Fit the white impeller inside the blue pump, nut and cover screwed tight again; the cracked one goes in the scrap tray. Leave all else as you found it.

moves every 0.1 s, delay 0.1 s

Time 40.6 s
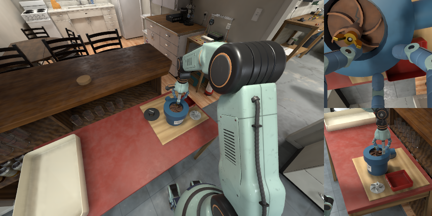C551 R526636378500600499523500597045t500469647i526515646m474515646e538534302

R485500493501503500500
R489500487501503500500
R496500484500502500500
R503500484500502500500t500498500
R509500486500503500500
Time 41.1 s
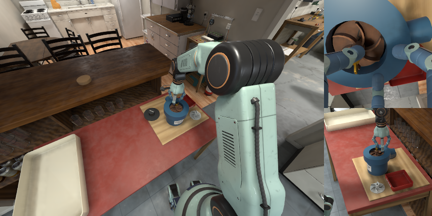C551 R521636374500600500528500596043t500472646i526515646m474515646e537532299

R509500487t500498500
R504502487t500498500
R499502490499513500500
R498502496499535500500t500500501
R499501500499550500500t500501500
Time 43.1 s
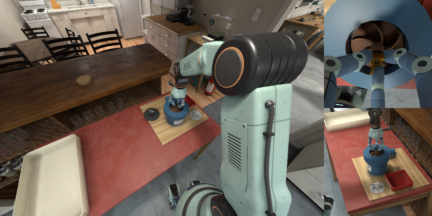C551 R523638367500600500600500508015t500484647i513508647m487508647e538528295

Rt500505497i493495496m506496497
Ri492495496
Ri496496498m504497498
hold
Ri498497499
R500499500500488500500
R500499500500467500500
R500499500500453500500
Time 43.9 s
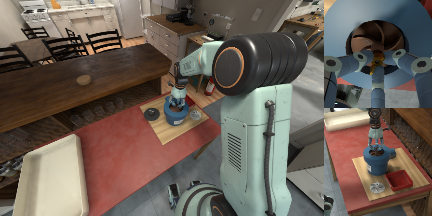C551 R523638367500600500595500530013t500485646i511508646m488507646e538528295

R500499501500448500500
R500499501500447500500t500505498i496495498m504497498
R500500500500447500500i495495497m505496497
R500499500501459500500t500506497m505495497
R500497500500480500500
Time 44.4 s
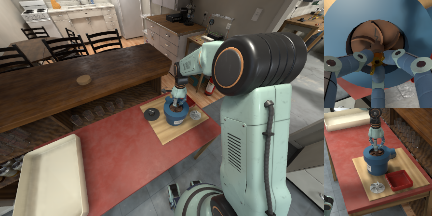C551 R523637367500600500540500592012t500485647i512507646m489507646e538528295

R500496500
Rt500506498
hold
hold
R500496500
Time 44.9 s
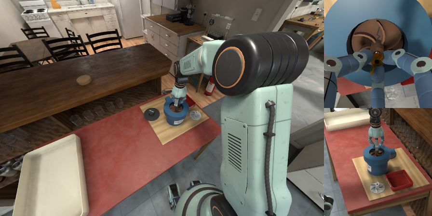C551 R523636367500600500530500595012t500484647i511507646m489507646e538528295

R500492499
R500490494
R500491486
R501494475
R501499467m504495497
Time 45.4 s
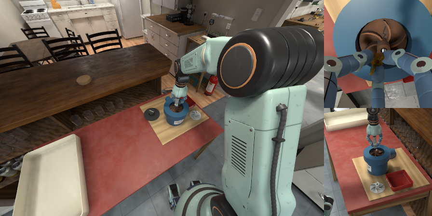C551 R523632363500600500530500595012t500484647i511507646m489507646e539525291

R501507467
R501514474
R501518486
R500518495i497496498m504495498
R500514499
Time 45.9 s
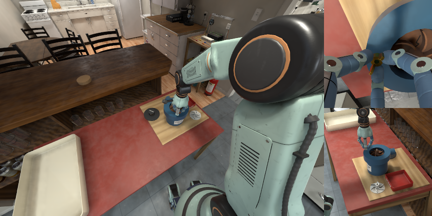C551 R524639350500600500530500595012t500484647i511507646m488506646e539521285

R500509500
hold
hold
hold
Rt500505498i498497499m503496498
Rt500502499i499499499m501499499
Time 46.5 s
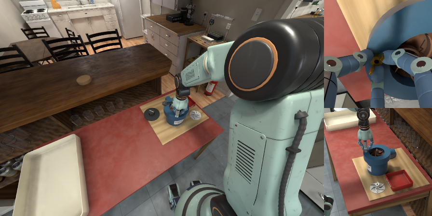C551 R524641350500600500530500595012t500484647i511507646m488506646e539522286

Rt500499500i501501500m499501500
Rt500497500i503502500m497502500
Rt500495500i505502500m495502500
Rt500486499i514507500m487507500
Rt500489499i511506500
Rt500494500m492505501
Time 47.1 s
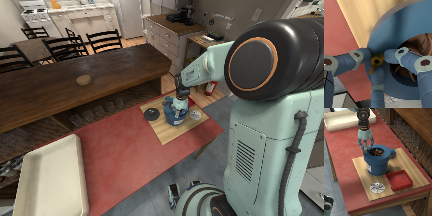C551 R524641350500600500530500595025t500477647i517510646m483509646e539522286

Rt500499500
hold
R500499500m498502501
R500493500
R500486501m499501500
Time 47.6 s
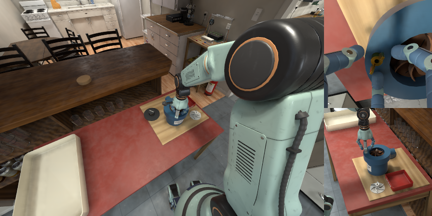C551 R524641350500600500530500595042t500471647i525514646m475514647e539522286

R500481504
R500479511
R499486523
R498494534
R498504534
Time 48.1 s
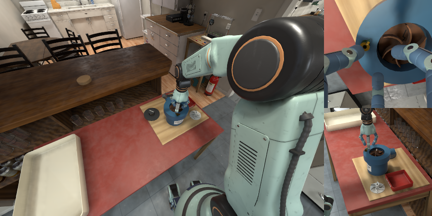C551 R523632357500600500531500595042t500471647i525514646m475515647e539521285

R499510527
R500517515
R500521506
R500518501
R500514500
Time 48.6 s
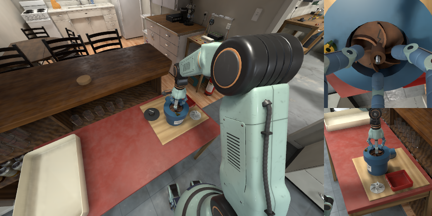C551 R523640367500600499530501595042t500471647i525514646m475515647e538529296

R500507500
hold
hold
Rt500505500i497498500m505497500
hold
Rt500505500i497498501
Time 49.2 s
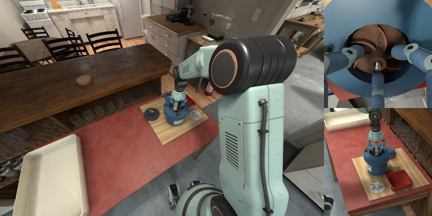C551 R523642367500600500530500595041t500472647i524514646m475514647e538530297

Rt500505500i496498501m505497500
Rt500505500i496498500m505497500
Rt500505500i495497500m505497500
Rt500505500i495497500m505497500
Rt500505500i495497500m505497500
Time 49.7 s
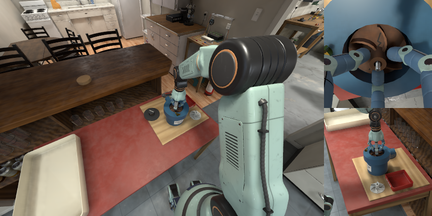C551 R523642367500600500530500595025t500480647i519511647m483510647e538530297

Rt500501500i495497500m505497500
Rt500499500i495497500m501499500
Rt500509496i490494494m510494494
Rt500518491i481489487m520489487
R500500500t500518491i480489486m521489486
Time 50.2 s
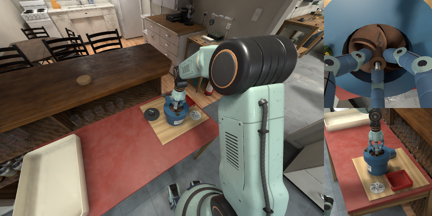C551 R523643367500600500530500595016t500483647i514507647m487507647e538530297

R500494500t500516492i482490488m519490488
R500488500
R500484500t500517491i479488486m521488486
R500481500t500519490i477487484m523486484
R500479500t500521488i474486482m526485481
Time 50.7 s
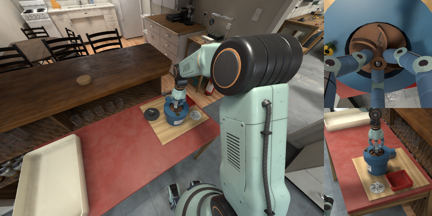C551 R523639366500600499530500595015t500484646i514508646m487507647e538529295

R500474500
R501470502
R503469505
R511477515
R518492528i476484482m526487482
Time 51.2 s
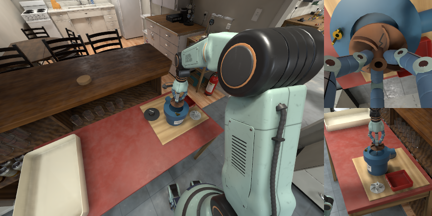C551 R524625369500600500531500595015t500485646i513509646m487506646e539525292

R524499539500500500500
R528501545
R529503545
R529507545
R526516541
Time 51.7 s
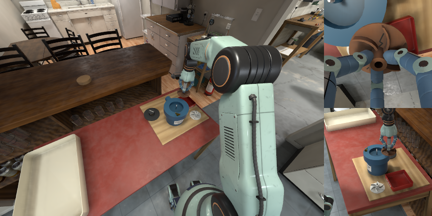C551 R538625390500600499531500595015t500485646i513509646m487506646e543537305

R521526534i476483482m527488482
R516537525
R511545518
R506551511
R502553505
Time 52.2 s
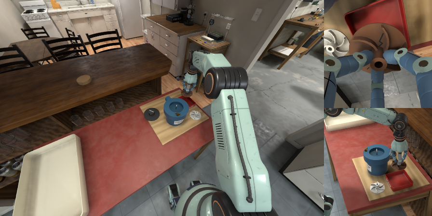C551 R548644405500600499531501595015t500485646i513508646m487506646e548558320

R501553502
R500549501
R500540500
R500527500
R500519500t500519489i476482481m527488481
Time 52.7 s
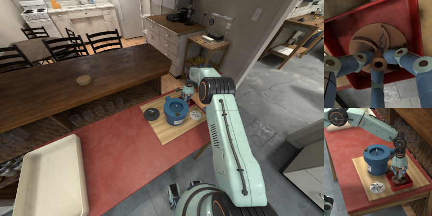C551 R548669405500600500531500595015t500485646i513508646m487506646e548571325

R500513500
R500506500
hold
hold
R500501500t500510495i487491492m514494492
Rt500501500i499500500m501500500
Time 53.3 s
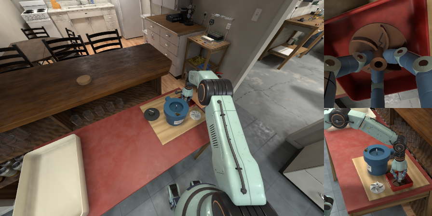C551 R548673406500600500531500595015t500485646i514508646m488506646e548574326

Rt500498500i502501500m498501500
Rt500496500i503502500m497502500
Rt500489500i509505500m490506500
Rt500486500i512507500m487508500
Rt500491500i509505500m490506500
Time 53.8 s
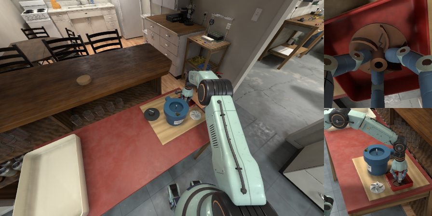C551 R548673406500600500531500595030t500476646i520511647m481511646e548574326

Rm495503500
Ri501500500m499501500
hold
R500495500
R500488500i499500500
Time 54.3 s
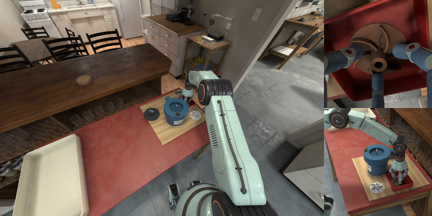C551 R548673405500600500531500595045t500470646i527515647m474515646e548574326

R500476499
R501465498
R503457495
R506454490
R509458484500502500500
